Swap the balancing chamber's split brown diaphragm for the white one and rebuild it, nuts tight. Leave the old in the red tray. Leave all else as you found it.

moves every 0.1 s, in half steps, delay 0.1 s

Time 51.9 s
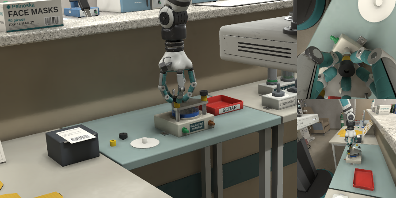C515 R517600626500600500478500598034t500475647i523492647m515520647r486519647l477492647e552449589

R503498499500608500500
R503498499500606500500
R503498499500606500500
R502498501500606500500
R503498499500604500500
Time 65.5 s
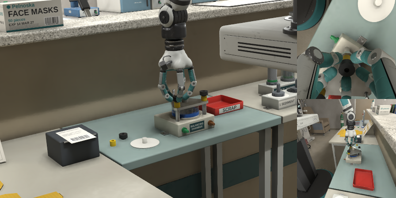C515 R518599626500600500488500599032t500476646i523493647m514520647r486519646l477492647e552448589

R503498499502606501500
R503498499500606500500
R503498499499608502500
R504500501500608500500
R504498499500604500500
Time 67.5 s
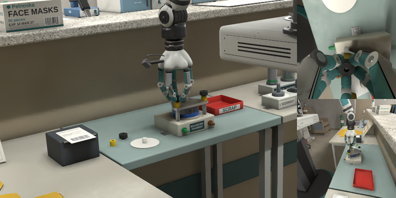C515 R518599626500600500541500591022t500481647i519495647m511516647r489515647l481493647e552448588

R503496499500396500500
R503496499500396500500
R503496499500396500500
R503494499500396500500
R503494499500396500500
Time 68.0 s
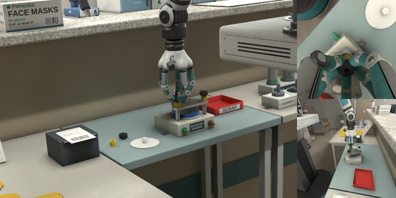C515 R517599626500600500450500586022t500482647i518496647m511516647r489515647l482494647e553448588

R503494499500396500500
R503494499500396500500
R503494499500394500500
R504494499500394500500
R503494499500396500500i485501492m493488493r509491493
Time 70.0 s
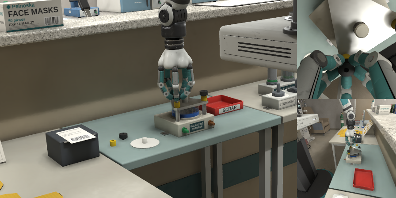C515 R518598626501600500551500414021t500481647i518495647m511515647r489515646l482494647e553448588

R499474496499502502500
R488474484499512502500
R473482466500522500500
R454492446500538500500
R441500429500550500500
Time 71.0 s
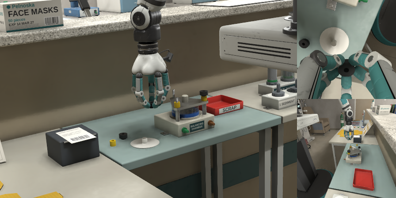C515 R497596603501600501492501400021t500481647i518495647m511515647r489515646l482494647e542447574

R450560438499568502500
R461576450497564501500
R472584464499558502500
R485582481500548500500
R495572490500536500500
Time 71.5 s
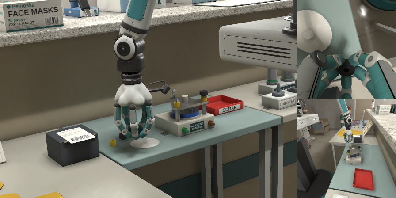C515 R484617587501600500434500425021t500481647i518495647m511515647r489515646l482494647e528461570

R501552496499520502500
R503530499
R502512501
Rr506491494l513503493
hold
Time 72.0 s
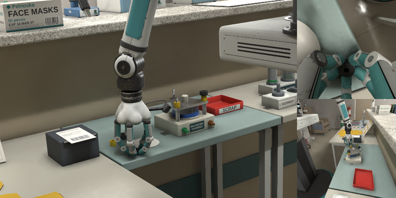C515 R484627587500600500425500433021t500481647i518495647m511515647r489515646l482494647e522471571

hold
hold
Rt500507496i489502494m494493495r505494496l510502495
Rt500502499i496501499m498497499r502498499l504501499
Rt500499500i501500500m501500500r500501500l499500500
hold
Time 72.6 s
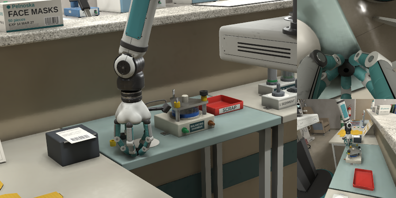C515 R484627587500600500426500433023t500481647i519495647m511515647r488515646l481493647e523471571

R503500499500502500500t500499500m500501500r500501500
Ri500499500m500501500r499501500l499500500
Rt500497500i503499500m502503500r498502500l497499500
Rt500494499i506497499m504505499r496505499l494498499
R502496501r497504500
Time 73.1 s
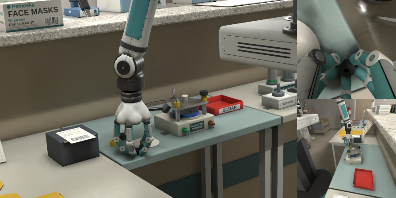C515 R484627587500600500425500434028t500478647i521494647m513517647r487517646l479492647e522471571

R502490501t500497500i503498500m502503500l497500500
R503480499
R503466499500502500500
R506444502500516500500r500501500l501500500
R510422507500534500500
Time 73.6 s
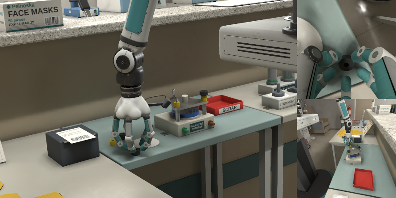C515 R484623587500600500425500434036t500474647i525492647m516521647r484520646l475492647e524468571

R517410518500550500500
R528410530500562500500
R541420544500570500500
R550432554500574500500
R558446562500576500500
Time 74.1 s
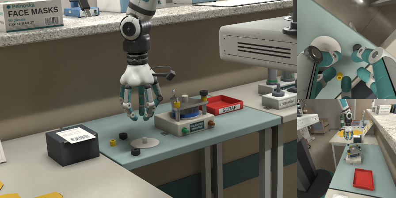C515 R489602593500600500403500476037t500474647i525492647m516521647r484521646l475492647e536451571

R564460569500576500500
R567472574501576498500
R566482575501574498500
R568492576500570500500
R568498572500564500500
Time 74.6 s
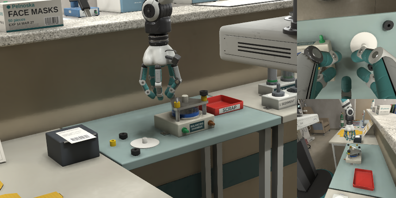C515 R507592614500600500414500550037t500474647i525492647m516521647r484521646l475492647e549444578

R557508560500550500500
R542522545500536500500
R524538524501522498500
R508546507
R501542498
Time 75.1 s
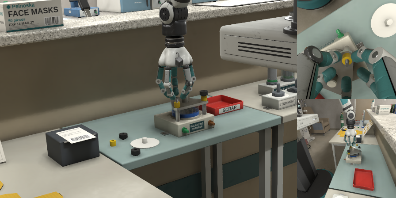C515 R518598626500600499437501578037t500474647i525492647m515521647r484521646l475492647e553447588

R503530499502500501500
R502514501
hold
R503498499
hold
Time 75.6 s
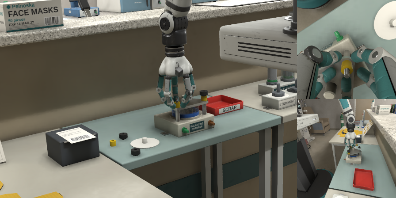C515 R518604626500600500437500578037t500474647i525492647m515521647r484521646l475492647e551451591

Rt500502500i498501500m499498500r501499500l502501500
Rt500506500i495502500m497496500r503497500l505502500
R502498501499498502500i495502500m497496500
Rt500506500i494502500m497496500r503496501l505502500
R503498499500500500500t500506500i494502500m497496500r503496501l505502500
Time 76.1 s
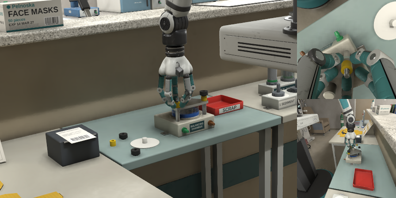C515 R518604626500600500437500577029t500479647i521493647m513518647r487519646l479493647e551451591

R503498499t500506500i494502500m497496500r503496500l505502500
R503498499500502500500t500506500i494502500m497495500r504495500l505502500
Rt500506499i494502499m496495499r504494499l506502499
Rt500502499i494502499m498497499l506502499
Rt500503498i497501498r502497498l502500498
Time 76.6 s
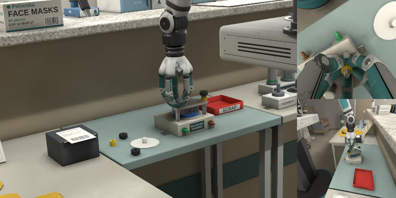C515 R518604626500600500437500578017t500486647i514495648m510514648r490514648l485495647e551451591

Rt500506497i492502496m495493496r504494496l506502497
Rt500509495i488504492m492490493r507490493l510503493
R502496501t500510495i486504492m491488492r508489492l512504493
R502482501
R502466501m492489493l511505494
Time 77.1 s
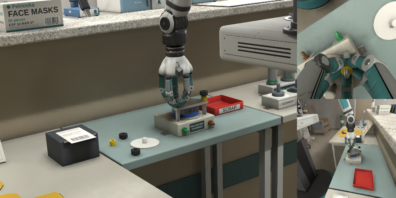C515 R518604626500600500437500578014t500487647i513496647m509513647r491512647l487495646e551451591

R503456499r508490493
R501454496500502500500
R498466479500514500500
R494482458500528500500
R489506436500546500500
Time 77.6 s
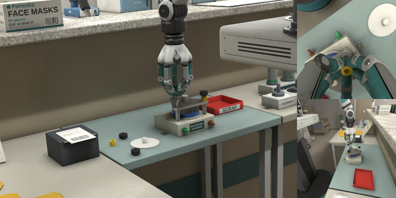C515 R517594623500600500443500582014t500487647i513496647m509513647r491513647l486495646e554445586

R485526422500560500500
R486554426500570500500
R489574442499576502500
R494590460499578502500
R497592476499574502500
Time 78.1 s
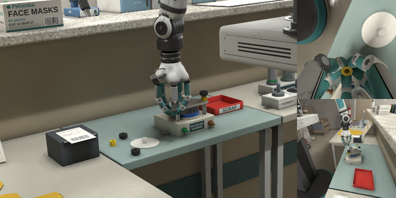C515 R513607606500600500499500600014t500487647i513496647m509513647r491513647l486495646e545449581

R500584485500560500500
R502570492500542500500
R503548497499522502500i486502492l511506493
R502530501499508502500
R502512501
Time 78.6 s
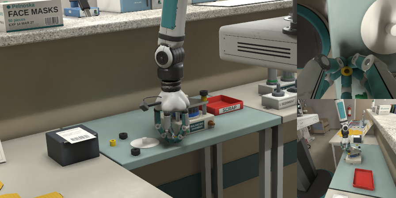C515 R513626603500600500538500592014t500487647i513496647m509513647r491513647l486495646e535464587

R503502499
R503498499
hold
R502498501t500507496i490502494m494492494r506493495l508504495
Rt500502499i496501499m498497499r502497499l503501499
R502498501500498500500t500499500i501500500m500501500r499500500l499500500
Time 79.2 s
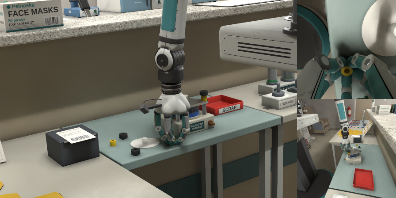C515 R513627603500600500539500592014t500487647i513496647m509513647r491513647l486496646e535466587

hold
R502498501502502501500m500501499r500501499
Rt500499499i501499499m501501499r500501499l499500499
R503498499t500497500i503499500m502502500r499503500l497499500
Rt500492500i508497500m504505500r496506500l493498500
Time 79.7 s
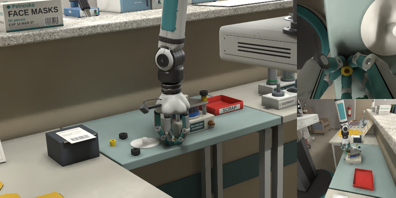C515 R513627603500600501539500592018t500485647i515495647m510514647r490514647l485495646e534466587

Rt500490500i510497500m505507500r494507500l490497500
R503496499t500490500i510497500m505508500r494507500l490497500
R503492499m503505500r496504500l494498500
R502478501i503499500
R502462501500504500500
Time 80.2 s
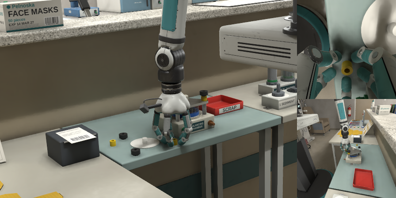C515 R513627603500600501539499592039t500473647i526492647m516522647r484522647l474492646e535466587

R506436502500528500500
R509412505498554499500
R514398517499576502500
R523400528500588500500
R534414540500592500500
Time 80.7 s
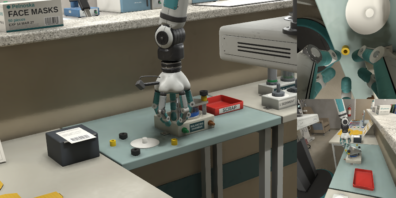C515 R514608605500600500568500573041t500472647i526492647m516523647r483523647l474491646e544451582

R542430553500594500500
R551450564500594500500
R557468571498594499500
R560484576498594499500
R563492581501592498500
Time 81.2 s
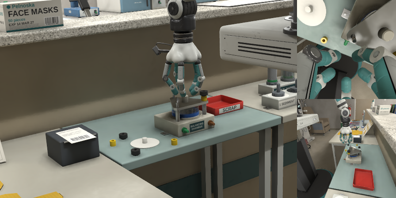C515 R525592620499600500600501495041t500472647i526492647m516523647r483523647l474491646e559440583

R563498581501586498500
R561506574501576498500
R544524552503556499500
R524538529503534499500
R508540509502516501500
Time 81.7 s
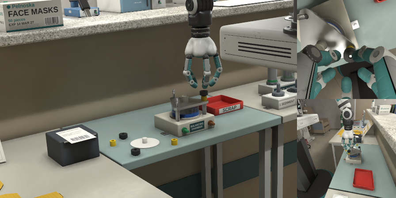C515 R540593639500600500572500430041t500472647i526492647m516523647r483523647l474491646e566444593

R502532501
R503516499
R503504499
hold
hold
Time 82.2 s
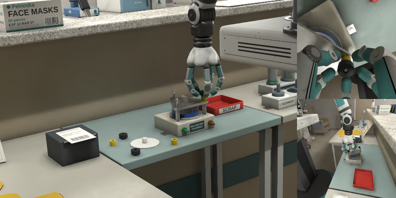C515 R541600641500600500566500425041t500472647i526492647m516523647r483523647l474491646e565448598

R502498501500498500500t500502500i498500500m499498500r501499500l501500500
Rt500506500i495501500m497496500r503496500l504501500
R501498498500498500500m497496500
R501500498500496500500t500506500i495502500m497496500r503496500l504501500
R503500499500496500500t500506500i495502500m497496500r503496500l504502500
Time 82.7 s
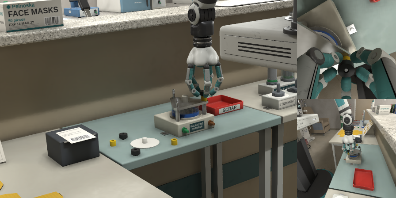C515 R541600641500600500568500426032t500477647i522492647m514520647r485520647l477492646e565448598

R502498501500494500500t500505500i495502500m497496500r503496500l504502500
R502498501500488500500t500501500i494502500m497495500r503496500l504502500
R503498499500476500500i494502500m500499500r504496500l505501500
R503498499500444500500t500504498i497501498m498497498r502498498l502500499
R501500498500412500500t500508497i493502495m496494496r505495496l506502496
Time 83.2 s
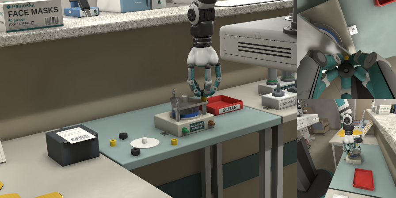C515 R541600641500600500578500437025t500480647i518495648m512517648r488516648l480493647e565448598

R501500498500396500500t500511495i488503492m493490493r507492493l510505493
R503498499500394500500t500510495i486503492m492489493r508490493l511505493
R503498499500394500500l511505494
R503498499500394500500i487502493l510505495
R503496499500394500500m493489494
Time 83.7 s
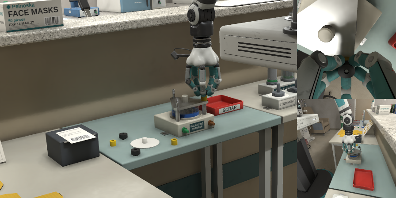C515 R540601641500600501596500527022t500482647i518495646m511516646r488515646l481494646e565448598

R503496499500394500500
R504498499500394500500
R504498499500394500500
R503498499498394499500
R502498501498394499500
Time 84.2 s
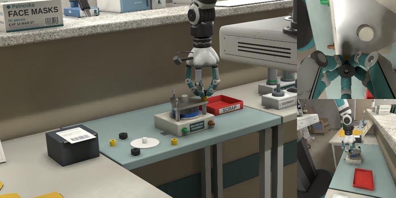C515 R540601641500600501532500595022t500482647i518495646m511516647r488515646l481494646e565448598

R502498501500394500500
R502498501500394500500i486501493r508491494l510506494
R502496501500392500500
R502498501500392500500
R502498501500394500500
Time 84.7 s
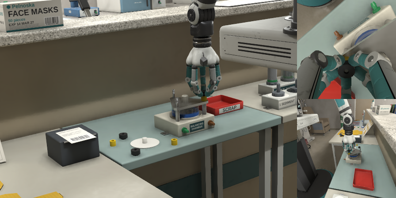C515 R540600641500600500439500579022t500482647i517495646m511515646r488515646l481494646e565449598

R502496501500394500500
R502498501499394502500
R502498501499394502500
R502496501502394501500
R502498501502394501500
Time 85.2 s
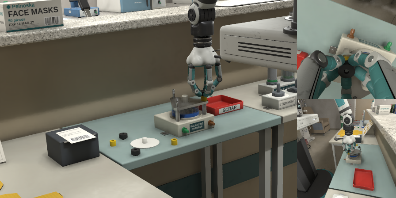C515 R541600641500600499400500494022t500482647i518495647m512515647r489515646l481494646e565449598

R500498500500394500500
R500496500500394500500i486501493m491490493
R501498498500394500500
R501498498500394500500
R501498498500394500500
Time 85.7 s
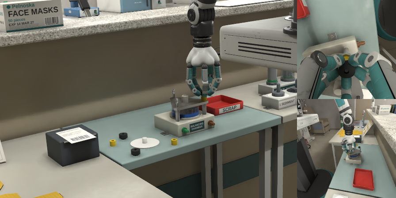C515 R541600641500600500449500414022t500482647i517495647m511515646r489515646l481494646e565449598

R503498499500394500500
R503496499499394502500
R501498498499420502500
R501498498500462500500
hold
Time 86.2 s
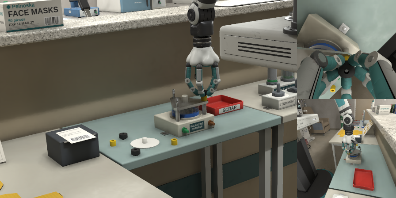C515 R540600641500600500526500404022t500482647i517495647m511516646r489515646l481494646e565448598

hold
Rt500507497i490501496m494493496r506493496l507504497
R503498499499504502500t500502499i497500499m498498499r502498499l502501499
R503498499500514500500t500499500i501500500m500501500r500501500l499500500
R501498498500530500500
R501498498500560500500t500499500m500501500r499500500
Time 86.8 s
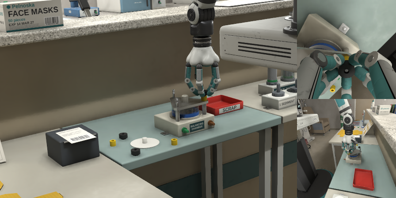C515 R540600641501600500524500403025t500480647i519494647m512517647r488517647l480494646e565448598

R503498499500590500500i500500499m500501499r499501499l499500499
R503498499500604500500t500497499i503499499m501503499r497502499l497499499
R503498499500606500500t500496499i504499499m502503499r497503499l496499500
R503498499502606501500m501502500r498502500l498499500
R503498499502608501500l500500501
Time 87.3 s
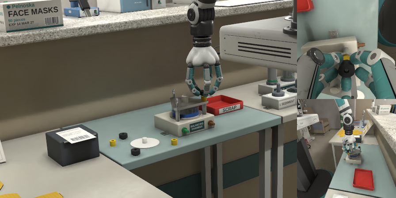C515 R540600641500600499443500418031t500477646i522493646m514519646r486519646l478493645e565448598

R501498498500608500500r500500501l500500501
R503500499500606500500
R502500501500606500500
R502498501500606500500
R503498499500606500500
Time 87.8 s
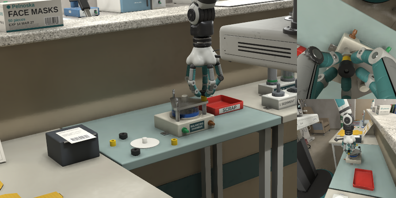C515 R540600641500600500400500502033t500476646i523493646m514520646r485519647l477493646e565448598

R503498499499606502500
R503498499499608502500r500501500
R503498499500608500500
R503498499500606500500
R500498500500606500500
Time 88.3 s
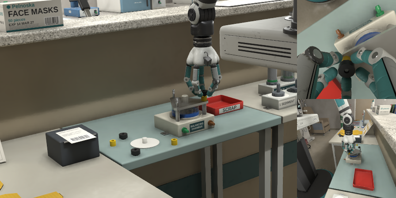C515 R541600641500600500446500584033t500475646i523493646m514520646r485520647l477493646e565448598

R502498501500606500500
R503498499500606500500
R503498499500606500500
R503498499500608500500
R503500499500608500500
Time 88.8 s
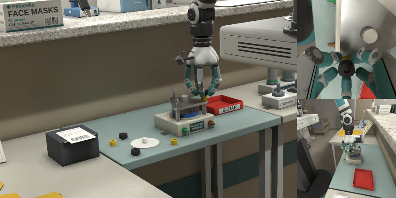C515 R540600641500600500539500592033t500475646i523493646m514520646r485520647l477493646e565448598

R503500499500606500500
R500498500502606501500
R500498500502606501500
R503498499500604500500
R503498499500572500500
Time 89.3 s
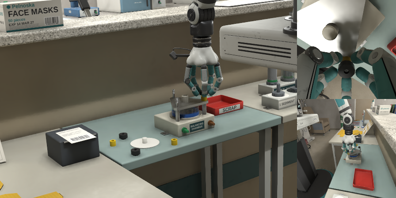C515 R540600641500600500598500519033t500475646i523493646m514520646r485520647l477493646e565448598

R503498499500530500500
Rl500499500
hold
Rr501499500l501500500
Rt500504500i497501500m498497500r503496500l504501500
R503498499500498500500i496501500m498496500l504502500
